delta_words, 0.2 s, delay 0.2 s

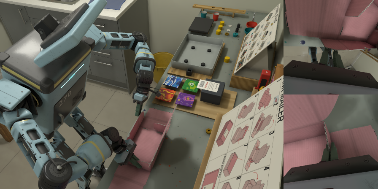R -90 1059 617, 58 78 -24, -38 0 -92, 2. L -96 1034 915, -25 88 -40, -30 -47 -83, 16. Base. Camera 1085, -5 70 71, 100 7 0

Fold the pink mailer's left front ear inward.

R down 2 tipaway 0 close 2 L right 48 up 11 near 39 tipaway 0 B500500500
